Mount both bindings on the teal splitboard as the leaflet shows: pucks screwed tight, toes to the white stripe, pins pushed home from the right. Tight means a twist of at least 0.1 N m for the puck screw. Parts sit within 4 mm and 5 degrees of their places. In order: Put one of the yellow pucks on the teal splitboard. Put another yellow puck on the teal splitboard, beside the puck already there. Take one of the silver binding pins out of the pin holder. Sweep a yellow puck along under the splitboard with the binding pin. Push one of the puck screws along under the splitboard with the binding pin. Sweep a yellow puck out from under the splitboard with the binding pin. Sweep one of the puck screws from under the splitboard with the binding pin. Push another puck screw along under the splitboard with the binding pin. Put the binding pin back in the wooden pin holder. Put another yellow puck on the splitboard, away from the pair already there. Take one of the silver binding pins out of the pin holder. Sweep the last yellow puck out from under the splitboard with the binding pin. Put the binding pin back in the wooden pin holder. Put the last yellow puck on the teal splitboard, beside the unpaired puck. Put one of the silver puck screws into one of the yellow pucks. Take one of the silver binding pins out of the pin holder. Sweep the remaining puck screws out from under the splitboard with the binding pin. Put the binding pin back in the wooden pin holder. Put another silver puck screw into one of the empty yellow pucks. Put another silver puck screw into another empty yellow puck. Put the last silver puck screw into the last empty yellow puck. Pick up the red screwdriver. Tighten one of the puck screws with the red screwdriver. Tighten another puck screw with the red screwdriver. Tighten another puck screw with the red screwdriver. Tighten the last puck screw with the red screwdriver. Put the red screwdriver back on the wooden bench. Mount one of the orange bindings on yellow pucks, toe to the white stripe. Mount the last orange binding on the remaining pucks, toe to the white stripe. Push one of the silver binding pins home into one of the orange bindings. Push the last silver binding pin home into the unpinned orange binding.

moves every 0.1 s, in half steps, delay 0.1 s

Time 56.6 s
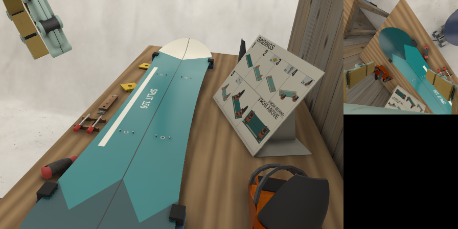C527 R445544397543590493449530581176e368364439

hold
R500504500
R500512500e500510500
R500522500e498522502
R500532500e498534502
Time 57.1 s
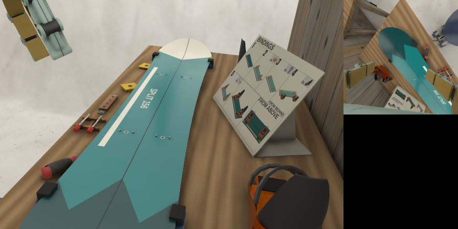C527 R445546397543590493449530581176e368364439

R500540500e500540500
R500550500e505546495
R500552500e507548493
R500550500e505546495
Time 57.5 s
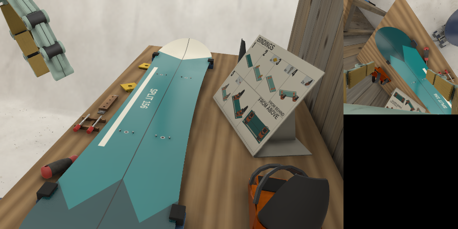C527 R445556397543590493449530581176e369373438

R500544500e502544498
R500538500e498540502
R500538500e498540502
R500540500e498540502
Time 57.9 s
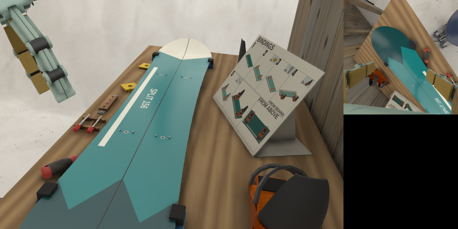C527 R445565396543590493449530581176e370382438

R500542500e500542500
R500540500e498540502
R500542500e498542502
R500546500e500544500
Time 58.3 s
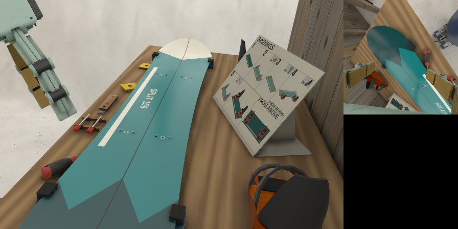C527 R446574396543590493449530581176e369391438

R500546500e500544500
R500542500e498542502
R498542502e498542502
R498542500e500542500
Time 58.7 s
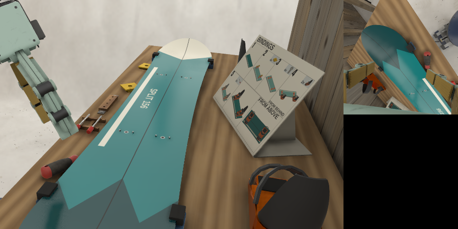C527 R445584397543590493449530581176e369403438

R500540500e500540500
R500540500e500540500
R500540500e500542502
R500536500e495540505
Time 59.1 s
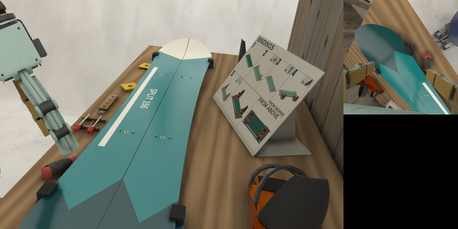C527 R445592397543590493449530581176e369409438

R500524500e491532509
R500512500e493518507
R500504500
hold
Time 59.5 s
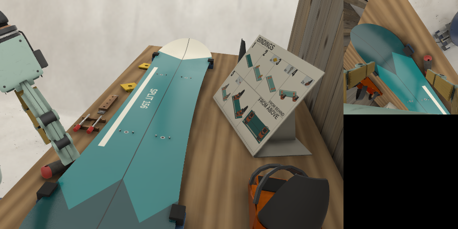C527 R445596397543590493449530581176e368416439

hold
hold
hold
B500506500
B500517500
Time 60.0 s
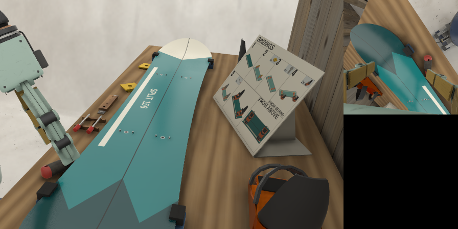C527 R445597397543590493449530581176e367416439

B501530500
B501541500
B501550500
B501556500
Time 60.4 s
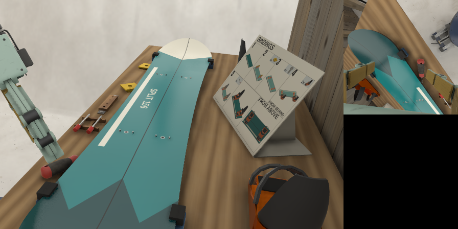C527 R435597399542590493449530581176e357416441

B501560500
B501561500
B501560500
B501556500
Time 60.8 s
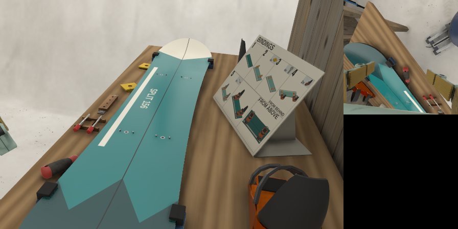C527 R410597403543590493449530581176e333416445

B501550500
B501541500
B500531500
B500519500
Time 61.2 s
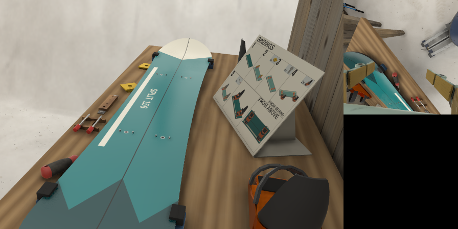C527 R388596406543590493450531581176e311416449

hold
hold
hold
hold
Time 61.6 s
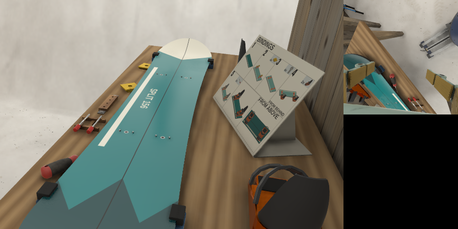C527 R384596407543590493450531581176e306416450

hold
hold
R501500504498498502500
R515502520491492505500
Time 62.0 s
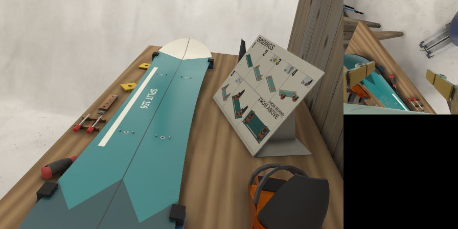C527 R384597407542590493449531580176e307416450

R528502541484484510500
R538504554480482513500
R540504556476482513500
R540504558476482513500
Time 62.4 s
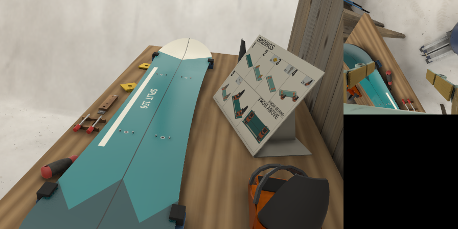C527 R390597416537592486439535571176e311416456

R538504556478482511500
R538502554478482509500
R539502552478482509500
R538500554476480509500
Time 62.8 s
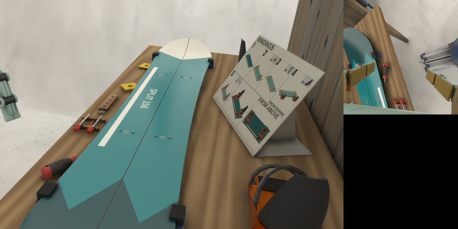C527 R398598428531592475427540555176e319416467

R540502556475474508500
R544502559470468510500
R546502561468464509500
R547504564466462509500
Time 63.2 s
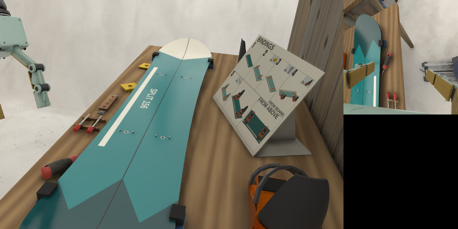C527 R407599440531587462415543530176e328419479

R547504566462458509500
R550504570461456506500
R554504575459456504500
R557504577457454502500
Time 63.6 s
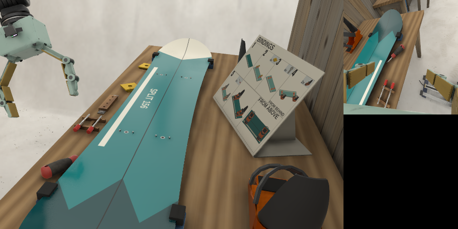C527 R417600454539577449409540490176e339424493

R559506581455454501500
R558504583456454498500
R564506588456452496500
R565506591457452492500
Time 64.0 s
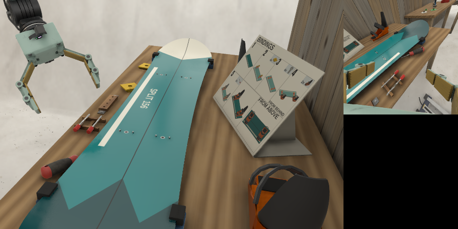C527 R430600472556560443419528449176e352434511

R567508595457452488500
R569508597460452484500
R571508597462454480500
R569506595467456475500
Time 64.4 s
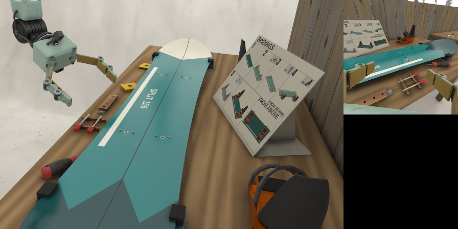C527 R444602493578539451443513419176e366449529

R569506597472458474500
R567506593476460470500
R564506588480464469500
R552508570486470472500
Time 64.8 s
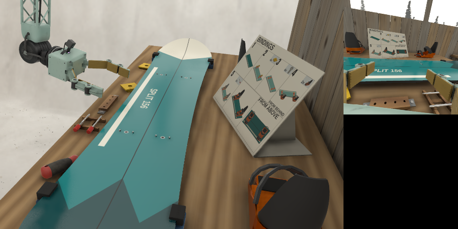C527 R458603514594516470469502405176e381468540

R537504550491476476500
R523502526494484483500
R513502510498490490500
hold
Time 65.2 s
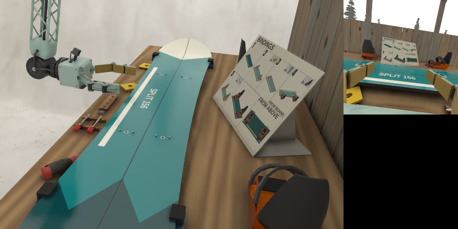C527 R465603524598501482482500402176e390484543

R501500496
R500500498
hold
hold
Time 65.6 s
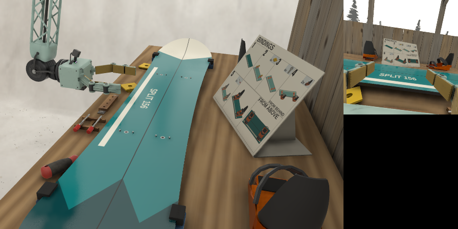C527 R466603524599500483483500401176e392486542

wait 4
R500500498
hold
hold
hold
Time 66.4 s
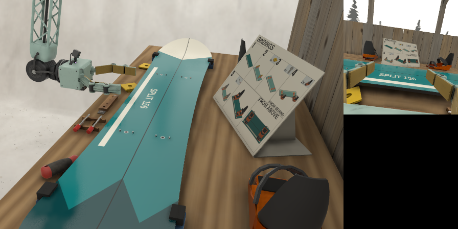C527 R466603523599500483483500401176e392486541

R504500525
R510500554
R514500583
R516500599
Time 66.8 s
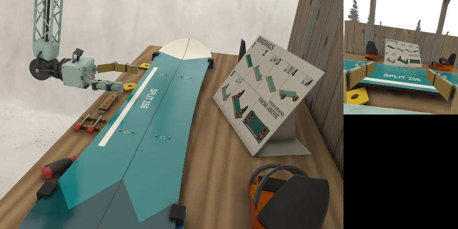C527 R467603531599500483483500401176e391486545

R516500612
R518500612
R518500612
R518500612
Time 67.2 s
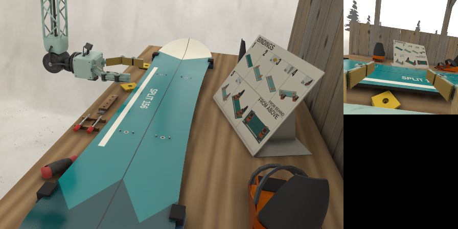C527 R471603554598499482482500402176e383486562

R518498614
R518500612
R518500610
R517498606
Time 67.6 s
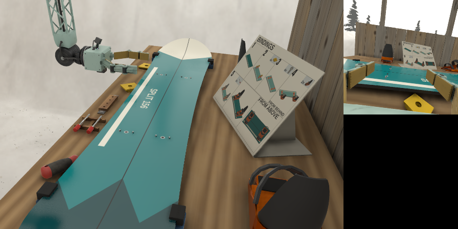C527 R475604577598499482482500402176e374488577

R515498589
R510500566
R508500540
R503500519
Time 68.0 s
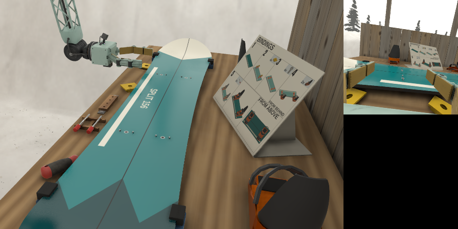C527 R478604595598500482482500402176e369491586

R501498506
hold
hold
hold
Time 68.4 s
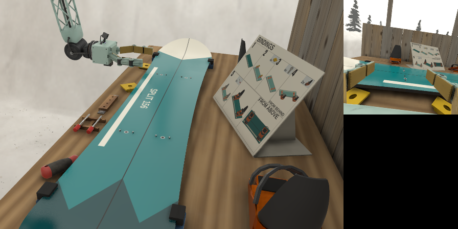C527 R478603596599500483483500401176e368491587

hold
R498498473
R494498445
R490494416
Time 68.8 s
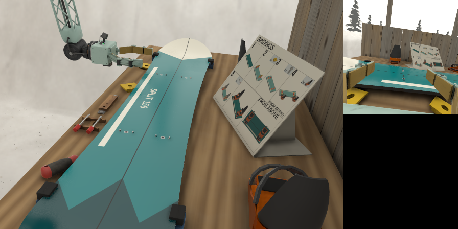C527 R478603593599500483483500401176e368490586

R490494405
R491492412
R492496430
R495498455
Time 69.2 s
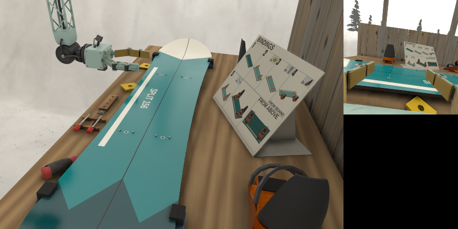C527 R476602575599501484484500401176e374486576

R498498475
hold
hold
hold
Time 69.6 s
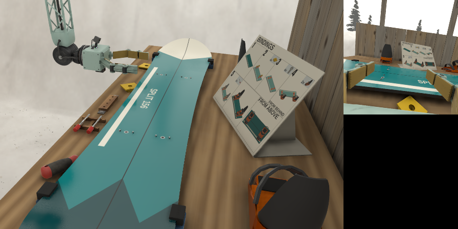C527 R475602570599500484484500401176e375485572

R500500500500502500500
hold
hold
R500474498
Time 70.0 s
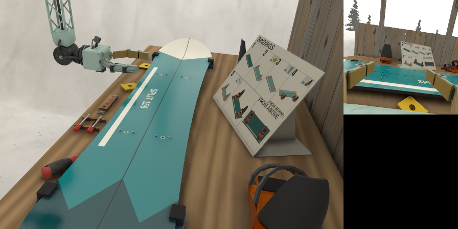C527 R475602570599500483483500401176e375485573

R500448502502502500460
R496440514518504499460
R496456530536506499460
R492478539549510497460
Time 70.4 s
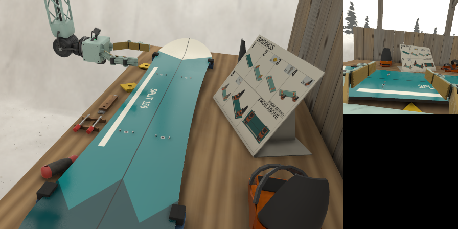C527 R475592572598501482482509402163e371478571

R489496545557512496460
R491510549559514497460
R491510545561514497460
R491512547561514497471
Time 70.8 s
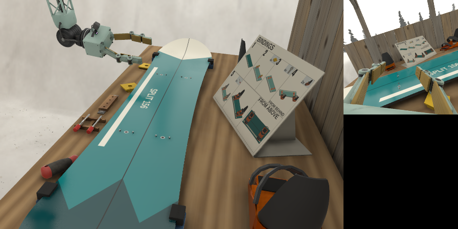C527 R473592581596508474474549417106e363474577

R490510543559514497500
R489510545559514497500
R492510543559516495500
R492510543559516495500
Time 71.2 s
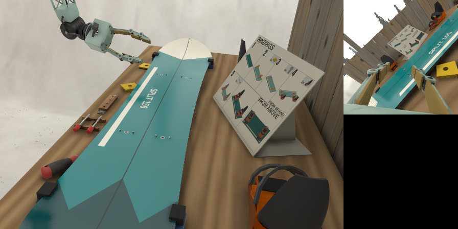C527 R471594591594516469469581450084e357473583

R492510543559518495500
R492508541559518495500
R492510543557518494500
R490508541557520494500
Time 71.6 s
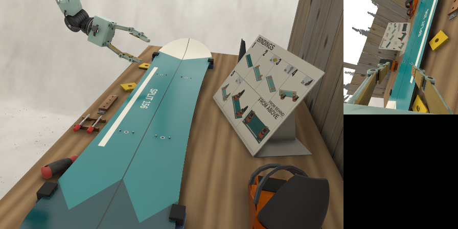C527 R469596600590526465470595494084e352472587

R492510541557520494500
R492508541558522492500
R492510541558522492500
R492510541556524492500
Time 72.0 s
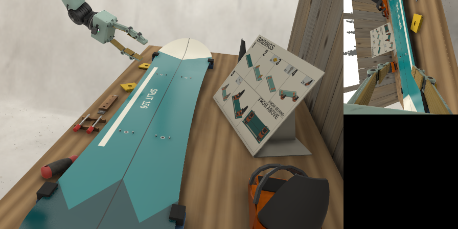C527 R467598609586536464479590539084e349471589

R492508541555524494500
R492510543555526494500
R492508541555526494500
R492512541555528494500
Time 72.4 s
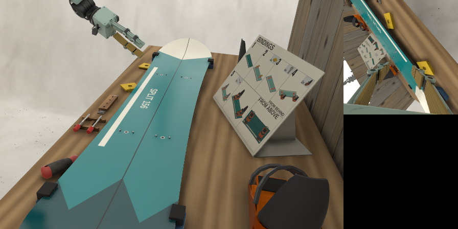C527 R465600618581546464495566575084e347471591

R492508539553528494500
R492510541553528494500
R492508541553530494500
R492508539553530496500
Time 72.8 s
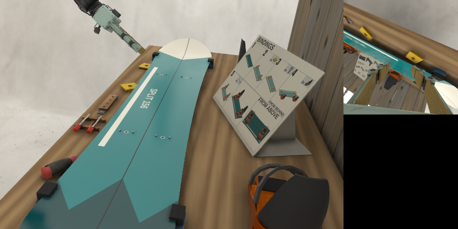C527 R463603628575557467520527594084e345471592

R492508537549528497500
R496506526536520499500
R498504516522512501500
R499502506
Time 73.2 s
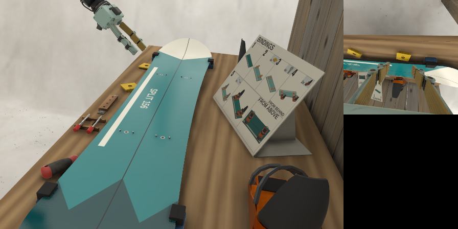C527 R462604633572563471536502593084e345470592

hold
hold
hold
hold
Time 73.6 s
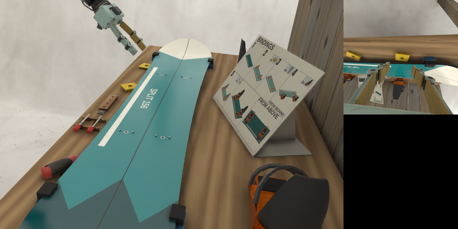C527 R462604634571565472537500593084e345470591

R508522497
R517544496500500498500
R523558495
R519552495
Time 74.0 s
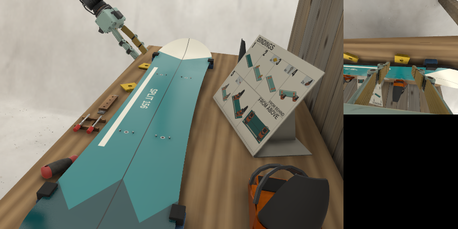C527 R465610633571564472537500593084e347473592

R517546496
R510540498
R507526497
R505514497
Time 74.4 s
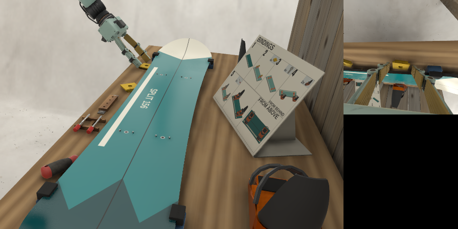C527 R468619632571564472537500593084e352480595

hold
R500504500500500500460
R500500500500500500460
R500500500500500500460
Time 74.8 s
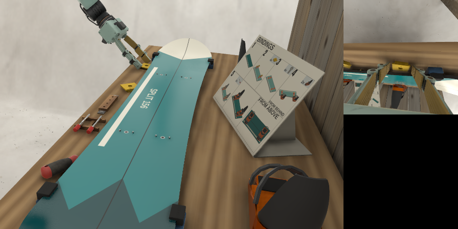C527 R468620632572564472537500593084e353481595

hold
R500500500500500500460
R500500500500500500490
R498500500500500500490
